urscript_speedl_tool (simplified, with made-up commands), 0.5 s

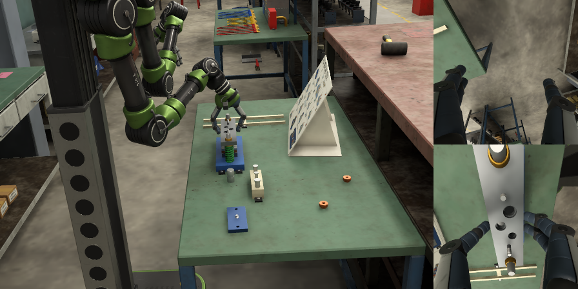R -2 711 1697, -1 100 -1, -100 -1 2, 54, tips 0 -35 145, 12 37 147, -12 37 147. L -269 567 2188, -6 99 15, -91 -12 40, 126, tips 0 75 145, 12 -74 147, -12 -74 147. Base. Camera 822, -3 41 91, 100 6 0

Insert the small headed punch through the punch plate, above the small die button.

right: speedl(in_tool([0.000, 0.000, 0.000, 0.00, 0.00, 0.00]), a=5)
right: rq_move(123)
right: set_thumb([0.000, -0.013, 0.000])
right: set_index([0.000, 0.007, 0.000])
right: set_middle([0.000, 0.007, 0.000])
left: speedl(in_tool([0.000, 0.000, 0.000, 0.00, 0.00, 0.00]), a=5)
left: rq_move(0)
left: set_thumb([0.000, 0.000, 0.000])
left: set_index([0.000, 0.000, 0.000])
left: set_middle([0.000, 0.000, 0.000])
set_base([0.000, 0.000, 0.000])
